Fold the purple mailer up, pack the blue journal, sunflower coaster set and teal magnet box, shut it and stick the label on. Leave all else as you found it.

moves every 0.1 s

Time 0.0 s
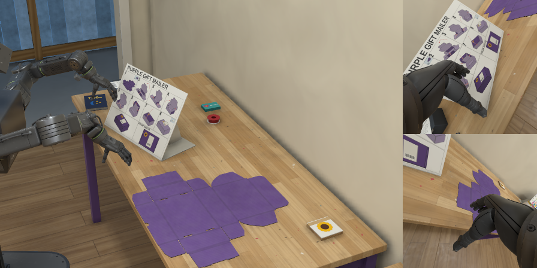C529 R417805737500600500600500499081t513490603i518589604m503590605r489590602l476588586e380732668 L391790839500600500400500501081t513510603i518411604m503410605r489410602l476412586e302771863

R499499499 L499499499
R499497499 L499497499
R499492499e500493501 L499491499e501492500
R499483499e500485501 L499483499e501484500
R499474499e500477500 L499474499e501476500
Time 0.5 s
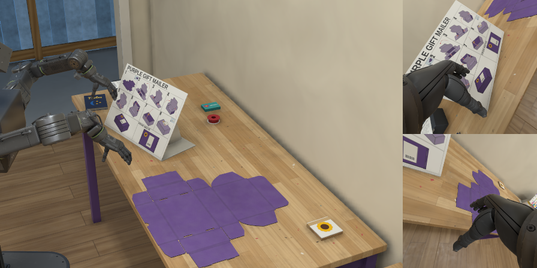C529 R417803737500600500600500499081t513490603i518589604m503590605r489590602l476588586e380731668 L391788839500600500400500501081t513510603i518411604m503410605r489410602l476412586e302770863

R499468499e499471500 L499468499e502472500
R499467499e500471500 L499467499e502471500
R499468499e500470500 L499467499e501470500
R499468499e500470500 L499468499e501469500
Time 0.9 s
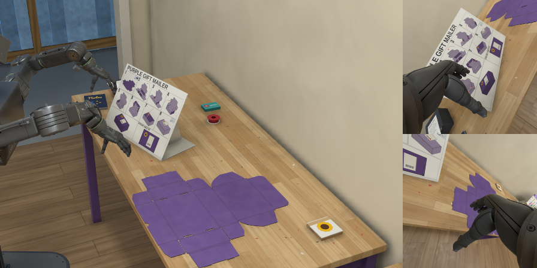C529 R417794737500600500600500499081t513490603i518589604m503590605r489590602l476588586e380722667 L391778839500600500400500501081t513510603i518411604m503410605r489410602l476412586e302761863

R499469499e500470501 L499469499e500470500
R499470499e500471501 L499470499e500470500
R499471499e501472501 L499471499e500471500
R499470499e501471501 L499470499e500470500
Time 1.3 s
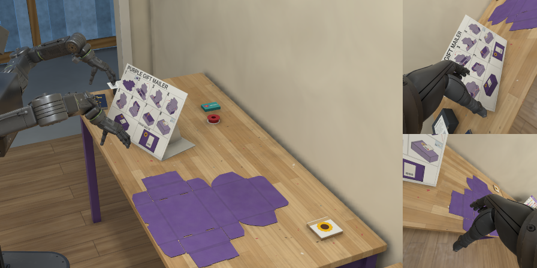C529 R417784737500600500600500499081t513490603i518589604m503590605r489590602l476588586e380713667 L391769839500600500400500501081t513510603i518411604m503410605r489410602l476412586e302752863

R499472499e501471501 L499471499e499470500
R499477499e502475502 L499477499e498472500
hold
hold
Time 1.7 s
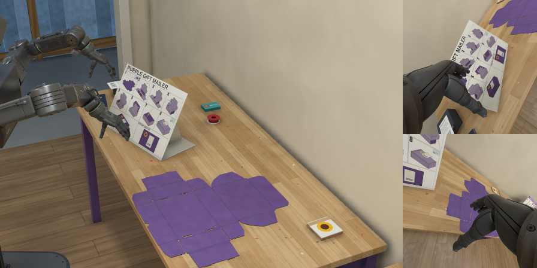C529 R417778737500600500600500499081t513490603i518589604m503590605r489590602l476588586e380705668 L391762839500600500400500501081t513510603i518411604m503410605r489410602l476412586e302744863

hold
L499497499
hold
hold
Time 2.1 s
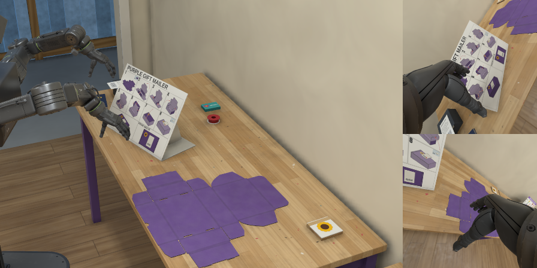C529 R417777737500600500600500499081t513490603i518589604m503590605r489590602l476588586e380704668 L391761839500600500400500501081t513510603i518411604m503410605r489410602l476412586e302743863

hold
hold
L499500499
L500501498
L502504497499499499500e501505500
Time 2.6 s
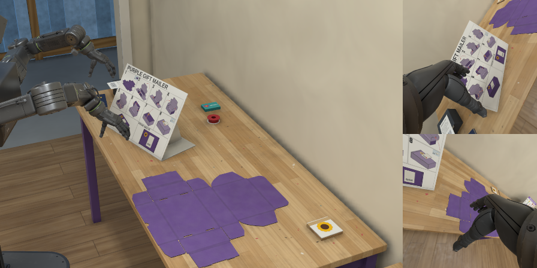C529 R417777737500600500600500499081t513490603i518589604m503590605r489590602l476588586e380704668 L391762839500600500400500501081t513510603i518411604m503410605r489410602l476412586e302743863

L504507495499498498500e505508499
L507510492498498498500e507512499
L509513489498497497500e510515498
L512515485497498497500e512518498
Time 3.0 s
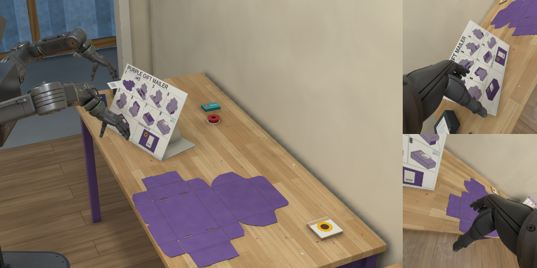C529 R417777737500600500600500499081t513490603i518589604m503590605r489590602l476588586e380704668 L394765837502600498400502499081t513510603i518411604m503410605r489410602l476412586e303746863

L514516481497498496500e513519498
L517516476496499495500e517519497
L519516471496500494500e520519496
L521514466496501493500e524519495
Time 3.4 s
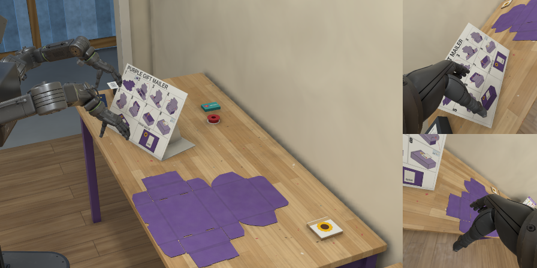C529 R417777737500600500600500499081t513490603i518589604m503590605r489590602l476588586e380704668 L400770830507600494400507497081t513510603i518411604m503410605r489410602l476412586e308752862

L523512461497502493500e528518495
L523510456498503492500e532516494
L523507453498504491500e534513493
L522504451499505491500e534510493
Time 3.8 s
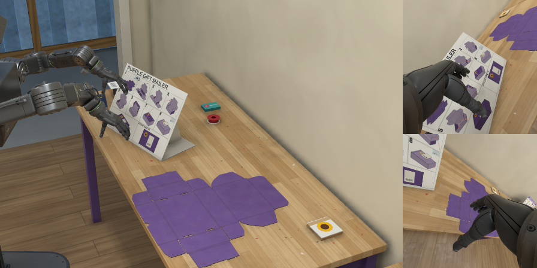C529 R417777737500600500600500499081t513490603i518589604m503590605r489590602l476588586e380704668 L408774817514599492401514500081t513510603i518411604m503410605r489410602l476412586e317756861

L520500450500506490500e535507492
L517498450501507490500e534502493
L515496453501508490500e532499493
L512495456502507490500e530495494
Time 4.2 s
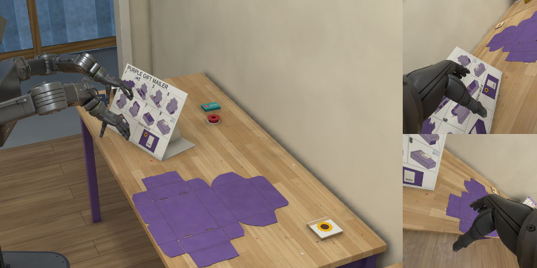C529 R417777737500600500600500499081t513490603i518589604m503590605r489590602l476588586e380704668 L414774804522597492403522506081t513510603i518411604m503410605r489410602l476412586e328758859

L509494461502507491500e527493494
L507494465502506492500e524491495
L505495471502506493500e520491496
L503496477502505494500e516492496
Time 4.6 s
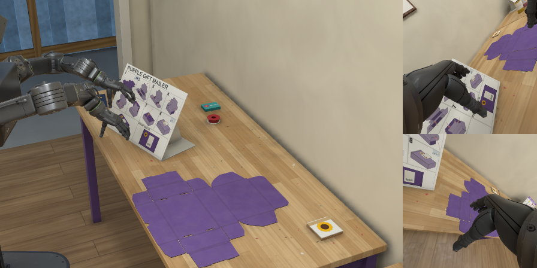C529 R417777737500600500600500499081t513490603i518589604m503590605r489590602l476588586e380704668 L417772793530595493406531514081t513510603i518411604m503410605r489410602l476412586e336755857

L502496482502504495500e512493498
L501497488e508494499
L500498492
L499498496500501499500
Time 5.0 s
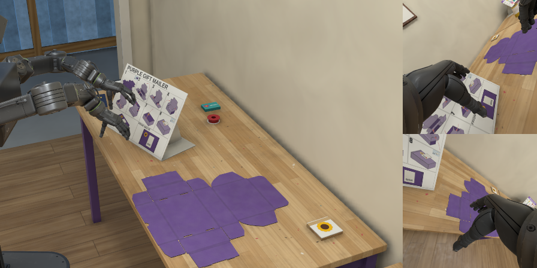C529 R417777737500600500600500499081t513490603i518589604m503590605r489590602l476588586e380704668 L418772789533594494407534517081t513510603i518411604m503410605r489410602l476412586e339753857

hold
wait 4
L498499498
hold
hold
